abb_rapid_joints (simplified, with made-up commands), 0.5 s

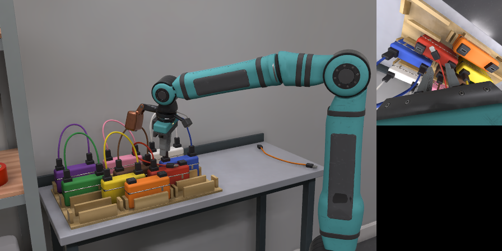R joints -23 -5 108 -9 69 1, 602 187 163, 20 -8 -98, -40 91 -16, 30. Base. Camera -441 1145 645, 67 -69 -27, -72 -69 -3
MoveAbsJ [-22.5,-5.3,107.6,-9.4,69.1,1.0], v10, fine, tool0;
g_MoveTo 29.7;
Set_base [0.0,0.0,0.0];

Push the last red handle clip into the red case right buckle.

MoveAbsJ [-17.6,-0.5,103.5,-0.6,80.4,-19.8], v80, fine, tool0;
Set_base [-0.2,-0.1,0.0];
